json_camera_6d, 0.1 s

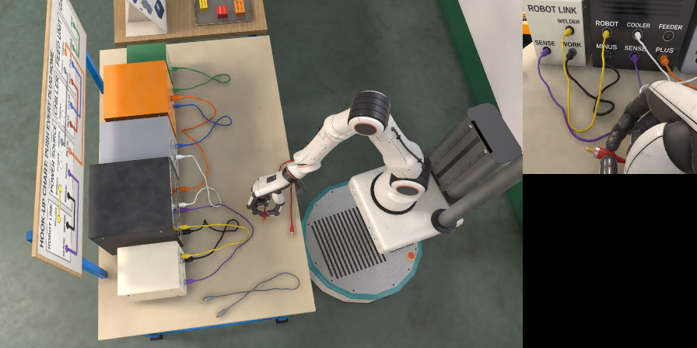R 10 159 1712, -7 81 59, -100 -9 1, 0, tips 24 51 155, 26 80 157, 9 62 93, -14 58 83, -30 58 75. Base. Camera 1683, 3 -38 -93
{"arm": {"position": [0.010, 0.159, 1.712], "rotation": [-0.058, 0.584, -0.810, -0.996, -0.091, 0.006], "gripper": 0.000, "thumb": [0.024, 0.051, 0.155], "index": [0.026, 0.080, 0.157], "middle": [0.009, 0.062, 0.093], "ring": [-0.014, 0.058, 0.083], "little": [-0.030, 0.058, 0.075]}, "base": [0.000, 0.000, 0.000]}

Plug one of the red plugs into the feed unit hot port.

{"arm": {"position": [0.010, 0.158, 1.710], "rotation": [-0.057, 0.582, -0.811, -0.996, -0.088, 0.007], "gripper": 0.000, "thumb": [0.026, 0.063, 0.149], "index": [0.028, 0.068, 0.150], "middle": [0.009, 0.063, 0.090], "ring": [-0.015, 0.059, 0.080], "little": [-0.030, 0.059, 0.073]}, "base": [0.000, 0.000, 0.000]}
